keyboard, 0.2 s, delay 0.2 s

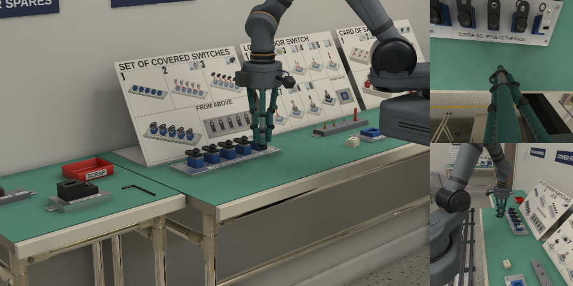R 114 516 1791, 0 100 -1, 5 1 100, 21. Base. Camera 601, -1 28 96, 100 2 0

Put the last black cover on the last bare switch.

> r6 w19 e18 x21
